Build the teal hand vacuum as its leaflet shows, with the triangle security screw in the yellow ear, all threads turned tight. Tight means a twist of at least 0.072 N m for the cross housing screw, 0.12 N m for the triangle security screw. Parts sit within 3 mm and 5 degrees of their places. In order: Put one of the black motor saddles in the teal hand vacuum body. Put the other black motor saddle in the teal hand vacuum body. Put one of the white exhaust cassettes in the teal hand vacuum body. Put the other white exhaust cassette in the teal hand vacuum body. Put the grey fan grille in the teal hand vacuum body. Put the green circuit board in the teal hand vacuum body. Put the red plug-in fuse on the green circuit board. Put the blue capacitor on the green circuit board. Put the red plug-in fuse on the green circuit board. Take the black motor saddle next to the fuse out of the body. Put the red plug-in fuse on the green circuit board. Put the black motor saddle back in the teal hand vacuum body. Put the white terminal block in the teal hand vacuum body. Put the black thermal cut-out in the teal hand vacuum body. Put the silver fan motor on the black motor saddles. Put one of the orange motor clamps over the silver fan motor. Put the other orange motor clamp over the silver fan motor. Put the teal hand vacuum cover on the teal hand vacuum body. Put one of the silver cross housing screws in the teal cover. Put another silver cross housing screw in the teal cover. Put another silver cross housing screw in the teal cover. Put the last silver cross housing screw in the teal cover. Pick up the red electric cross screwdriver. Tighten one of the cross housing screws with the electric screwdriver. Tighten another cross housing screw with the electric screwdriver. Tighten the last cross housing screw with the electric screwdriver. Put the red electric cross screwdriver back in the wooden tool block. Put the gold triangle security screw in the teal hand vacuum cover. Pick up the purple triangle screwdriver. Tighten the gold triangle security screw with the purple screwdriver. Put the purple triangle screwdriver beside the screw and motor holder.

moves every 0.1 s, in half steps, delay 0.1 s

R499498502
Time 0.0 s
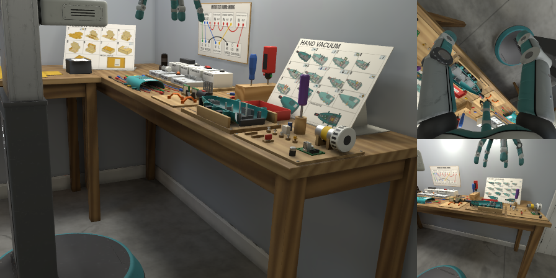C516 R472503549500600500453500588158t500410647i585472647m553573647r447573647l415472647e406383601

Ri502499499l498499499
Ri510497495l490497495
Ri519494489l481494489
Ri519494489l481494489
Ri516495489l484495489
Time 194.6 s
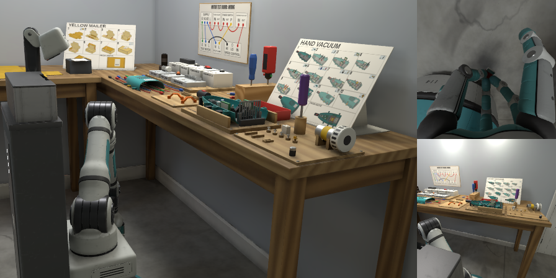C516 R404739666500600500591500458006t500489644i589471645m508512646r495506643l410471645e410588616

hold
hold
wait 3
R498494499
R498488499e498492499
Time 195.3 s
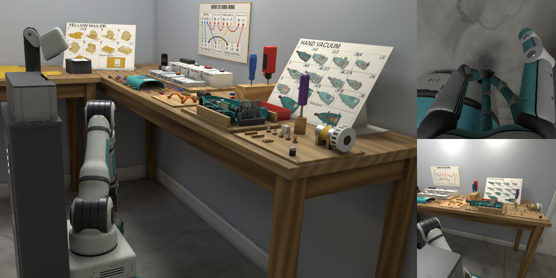C516 R404739666500600500591500458006t500489644i589471645m508512646r495506643l410471645e410587616

R501482498e499484502
R501476498e498476503
R500468500e498472503
R500462500e499464502
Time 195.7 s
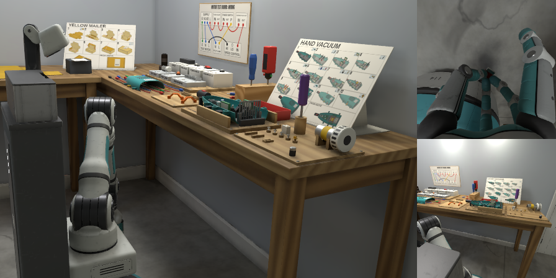C516 R404734666500600500591500458006t500489644i589471645m508512646r495506643l410471645e410582616

R500456500e500460500
R501450498e499456497
R501448498e500454496
R500452500e499456497
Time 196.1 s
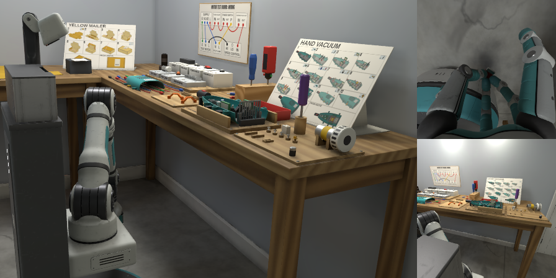C516 R404724666500600500591500458006t500489644i589471645m508512646r495506643l410471645e410572615

R500456500e499460502
R500456500e499460502
R500456500e499460502
R500456500e499460502
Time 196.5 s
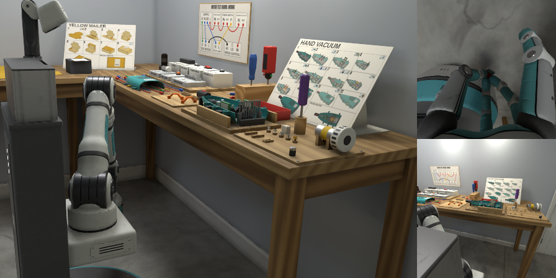C516 R404715666500600500591500458006t500489644i589471645m508512646r495506643l410471645e410563615

R501458498e498460503
R499458497e498460503
R499456497e499460502
R500458500e499460502
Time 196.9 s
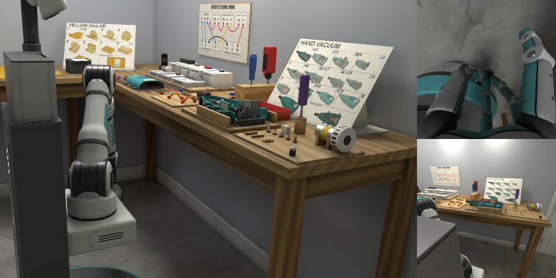C516 R404706666500600500591500458006t500489644i589471645m508512646r495506643l410471645e410553615

R500456500e499460502
R500456500e499460502
R501454498e500458500
R501458498e499460502
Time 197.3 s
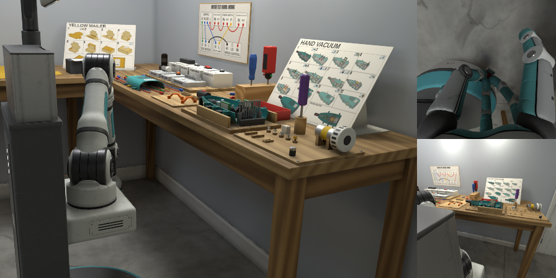C516 R404696666500600500591500458006t500489644i589471645m508512646r495506643l410471645e410544615

R500460500e498462503
R500456500e499460502
R500456500e499458502
R501456498e499458502
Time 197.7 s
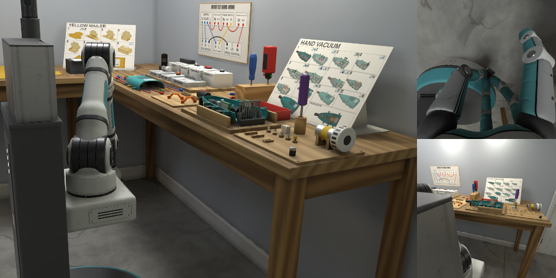C516 R404687666500600500591500458006t500489644i589471645m508512646r495506643l410471645e410535615

R499458497e499460502
R499456497e498460499
R500458500e499462502
R500458500e499460502
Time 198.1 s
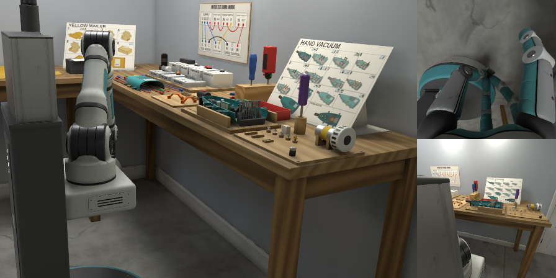C516 R404678666500600500591500458006t500489644i589471645m508512646r495506643l410471645e410526615

R501460498e498462503
R501458498e499462502
R500458500e499462502
R500458500e499462502
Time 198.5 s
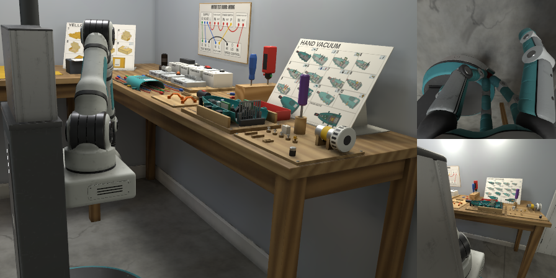C516 R404669666500600500591500458006t500489644i589471645m508512646r495506643l410471645e410517615

R499458497e499462502
R501458498e499460502
R500456500e499460502
R500456500e499460502
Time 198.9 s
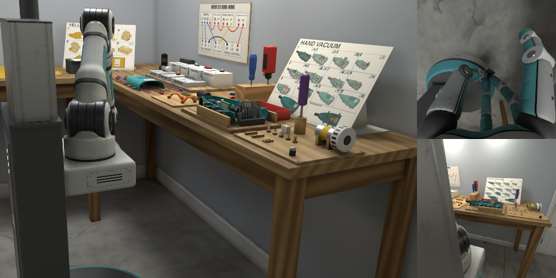C516 R404660666500600500591500458006t500489644i589471645m508512646r495506643l410471645e410508615

R499458497e499460502
R501458498e498462503
R501462498e499464506
R501468498e496466510
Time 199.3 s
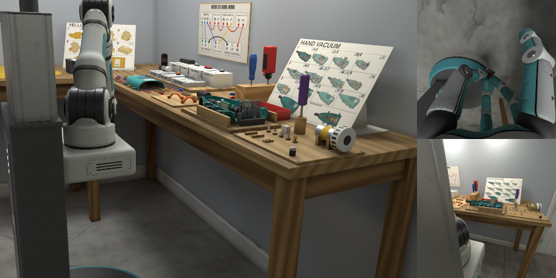C516 R404651666500600500591500458006t500489644i589471645m508512646r495506643l410471645e410499615

R500476500e498474508
R500482500e498484503
R499488497e497492501
hold
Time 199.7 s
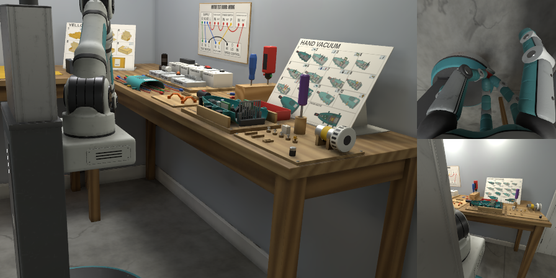C516 R404647666500600500591500458006t500489644i589471645m508512646r495506643l410471645e410495616

hold
hold
hold
R501492498
R501486498e499490502
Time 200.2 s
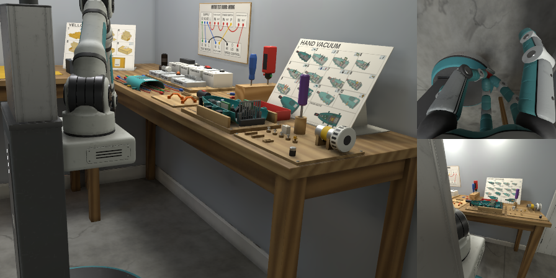C516 R404646666500600500591500458006t500489644i589471645m508512646r495506643l410471645e410495616

R500478500e498482503
R500472500e498474503
R501466498e499470502
R501460498e499464502
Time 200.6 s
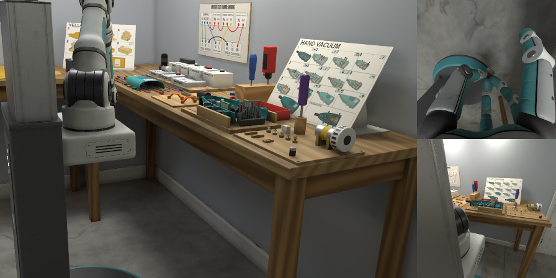C516 R404640666500600500591500458006t500489644i589471645m508512646r495506643l410471645e410489616

R499454497e498458499
R499448497e498454496
R501448498e499454497
R500452500e498458499
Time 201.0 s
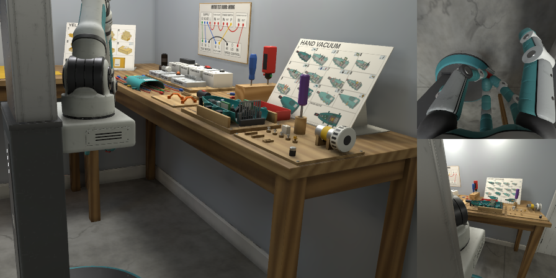C516 R404630666500600500591500458006t500489644i589471645m508512646r495506643l410471645e410479615

R500456500e499462502
R501458498e499462502
R501458498e499460502
R499456497e499460502
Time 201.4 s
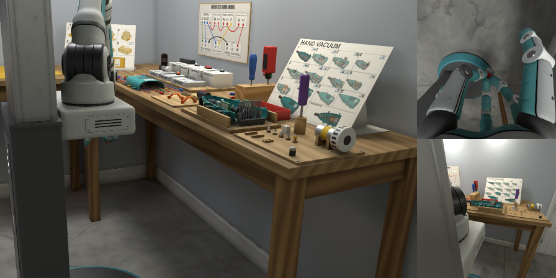C516 R404621666500600500591500458006t500489644i589471645m508512646r495506643l410471645e410470615

R498456499e497460501
R501458498e499462502
R501460498e498462503
R501458498e499460502
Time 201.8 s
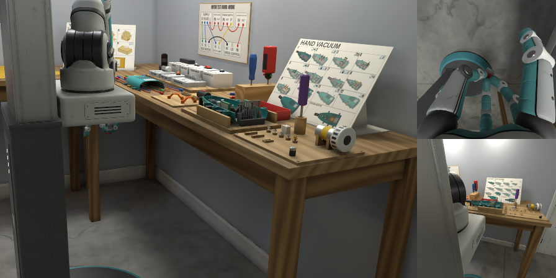C516 R404612666500600500591500458006t500489644i589471645m508512646r495506643l410471645e410461615

R501458498e499462502
R501458498e499462502
R499458497e498462503
R498456499e499460502
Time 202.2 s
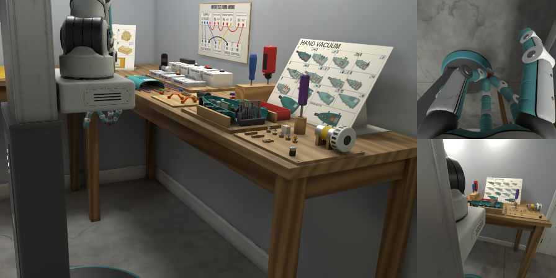C516 R404603666500600500591500458006t500489644i589471645m508512646r495506643l410471645e410452615

R501458498e499460502
R501458498e498462503
R501456498e499460502
R498456499e499460502
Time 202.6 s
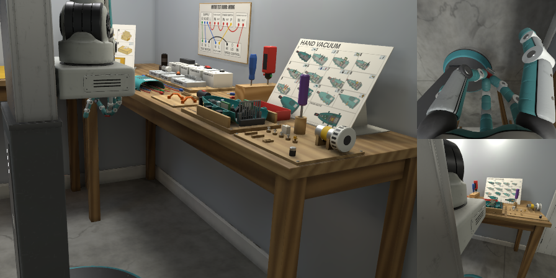C516 R404594666500600500591500458006t500489644i589471645m508512646r495506643l410471645e410443615

R499458497e498462503
R501458498e498460503
R501456498e499460502
R501458498e499462502
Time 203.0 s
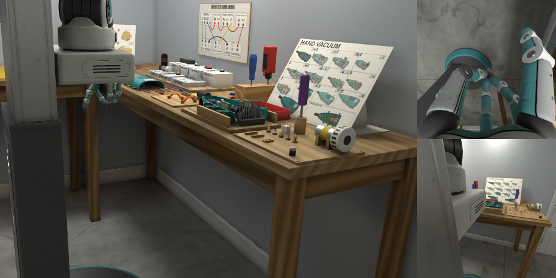C516 R404584666500600500591500458006t500489644i589471645m508512646r495506643l410471645e410433615

R499458497e499462502
R501456498e499460502
R501456498e498460503
R501456498e498460503
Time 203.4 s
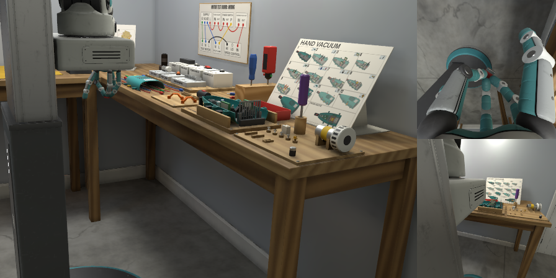C516 R404575666500600500591500458006t500489644i589471645m508512646r495506643l410471645e410424615

R499456497e499460502
R499456497e497460501
R499456497e499460502
R501458498e498462503
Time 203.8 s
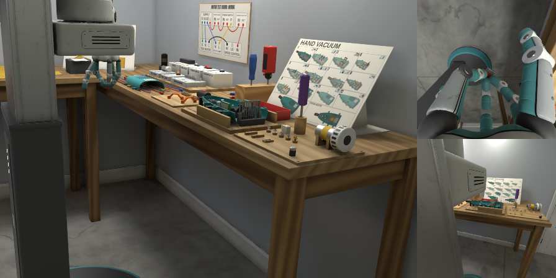C516 R404566666500600500591500458006t500489644i589471645m508512646r495506643l410471645e410415614

R501458498e498462503
R501460498e498462503
R501462498e497464505
R501468498e496468510
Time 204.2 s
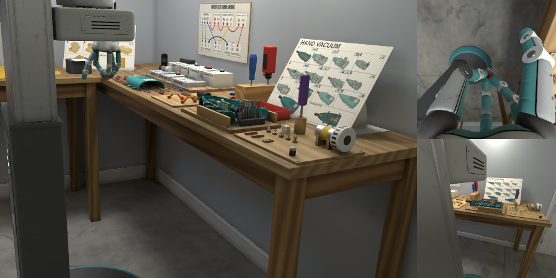C516 R404558666500600500591500458006t500489644i589471645m508512646r495506643l410471645e410406615

R499476497e498476508
R499482497e498486503
Re497494501
R501494498
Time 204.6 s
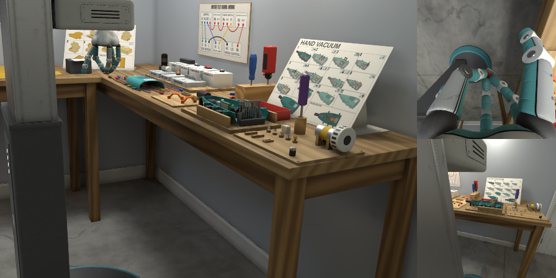C516 R404554666500600500591500458006t500489644i589471645m508512646r495506643l410471645e410402616

hold
hold
R509482489500504500500
R520468479500508500500
R538464465500514500500
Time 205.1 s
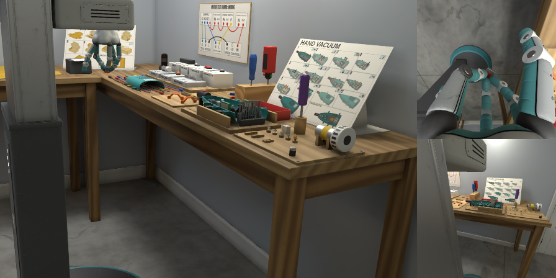C516 R406551664500600500589500455006t500489644i589471645m508512646r495506643l410471645e411400613

R555470452500518500500
R567474440502524501500
R574476433500528500500
R578478431500532500500
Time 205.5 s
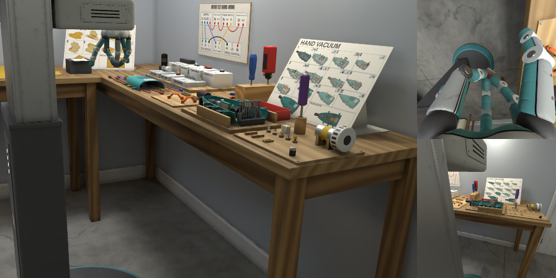C516 R419545652499600501580501440006t500489644i589471645m508512646r495506643l410471645e418392603

R577480432500534500500
R577482432500534500500
R577484432500536500500
R574486433500536500500
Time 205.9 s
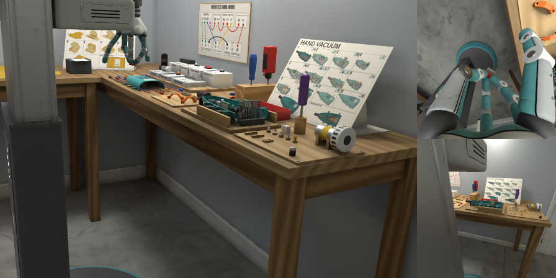C516 R436542638498600502562502421006t500489644i589471645m508512646r495506643l410471645e426387593

R571488434500536500500
R569490437500536500500
R568492439498536499500
R567492440498536499500
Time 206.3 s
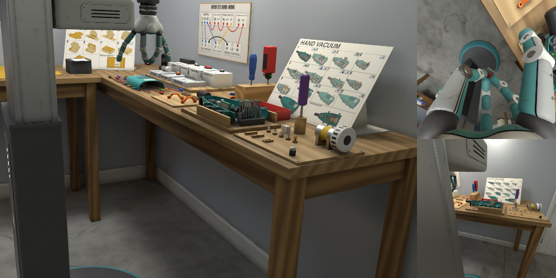C516 R452540624498600502538503408006t500489644i589471645m508512646r495506643l410471645e432385584

R567492440500536500500
R567494440500536500500
R566496442499536502500
R566496442499536502500
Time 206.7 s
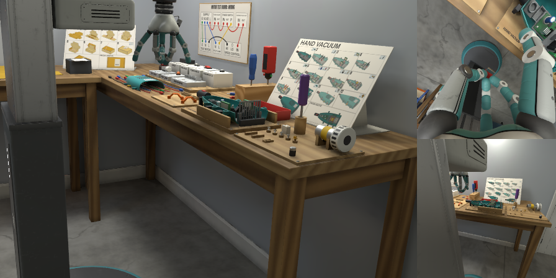C516 R466538612497600503511504401006t500489644i589471645m508512646r495506643l410471645e438384578

R566498442500536500500
R565498444500536500500
R565500444499536502500
R566502442497536501500
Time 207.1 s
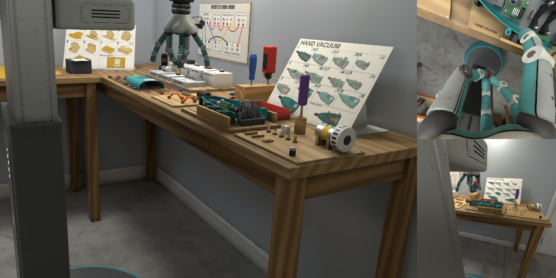C516 R480538600497600505484504401006t500489644i589471645m508512646r495506643l410471645e444384573

R564502441497536501500
R564502441499536502500
R566506442500536500500
R567508440499536502500
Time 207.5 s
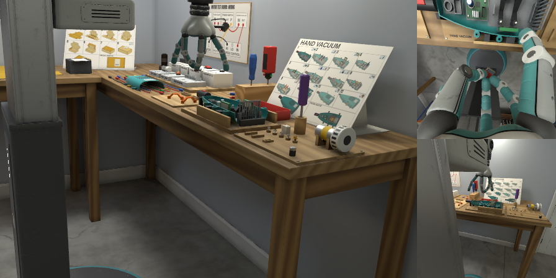C516 R495539587497600505457503410006t500489644i589471645m508512646r495506643l410471645e452387568

R566508439499536502500
R567512440499536502500
R567514440499536502500
R569518437499536502500
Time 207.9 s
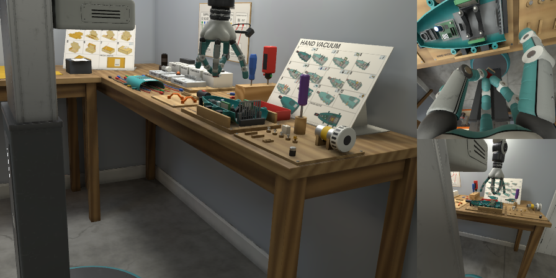C516 R510542574496600506434502425006t500489644i589471645m508512646r495506643l410471645e462391562

R570522435499536502500
R570530435499536502500
R569536437499536502500
R566544439499534502500
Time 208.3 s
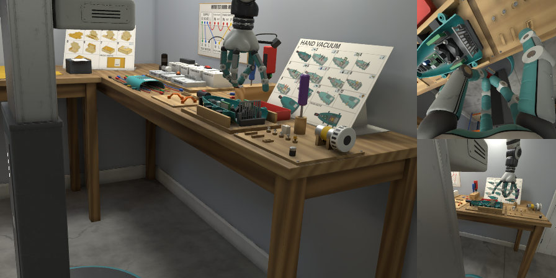C516 R526549561495600507416500446006t500489644i589471645m508512646r495506643l410471645e475400556

R563552443497532501500
R553560453497528501500
R538564465500524500500
R525560475500518500500
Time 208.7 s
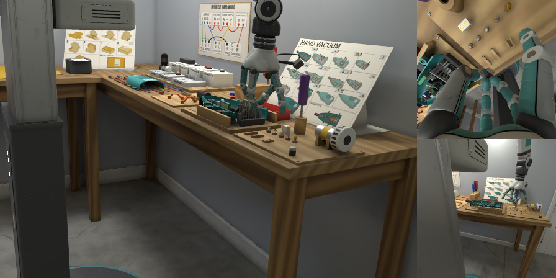C516 R537562550495600508406498465006t500489644i589471645m508512646r495506643l410471645e487413550

R514554485498514499500
R507542493498512499500
R501530498500508500500
R498516499
